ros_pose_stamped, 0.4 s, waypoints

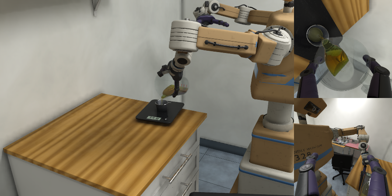R 350 -58 363, -53 85 -7, 85 53 3, 126, tips 0 -74 146, 0 74 147. L 473 147 129, 53 -43 -73, 67 -33 67, 109, tips 0 62 147, 0 -64 148. Camera -119 1306 612, 48 -78 -39, -86 -50 -5
right_pose: {position: {x: 0.3496, y: -0.0584, z: 0.3626}, orientation: {x: -0.345, y: -0.644, z: -0.340, w: 0.592}}
right_gripper: {position: 0.1261}
right_thumb: {thumb_x: 0.0000, thumb_y: -0.0744, thumb_z: 0.1461}
right_index: {index_x: 0.0000, index_y: 0.0736, index_z: 0.1467}
left_pose: {position: {x: 0.4725, y: 0.1469, z: 0.1286}, orientation: {x: 0.805, y: 0.468, z: 0.127, w: 0.342}}
left_gripper: {position: 0.1094}
left_thumb: {thumb_x: 0.0000, thumb_y: 0.0617, thumb_z: 0.1472}
left_index: {index_x: 0.0000, index_y: -0.0644, index_z: 0.1484}

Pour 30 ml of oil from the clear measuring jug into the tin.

right_pose: {position: {x: 0.3496, y: -0.0585, z: 0.3626}, orientation: {x: -0.345, y: -0.645, z: -0.340, w: 0.591}}
left_pose: {position: {x: 0.4722, y: 0.1475, z: 0.1293}, orientation: {x: 0.802, y: 0.470, z: 0.126, w: 0.346}}
left_gripper: {position: 0.0943}
left_thumb: {thumb_x: 0.0000, thumb_y: 0.0235, thumb_z: 0.1462}
left_index: {index_x: 0.0000, index_y: -0.0122, index_z: 0.1474}
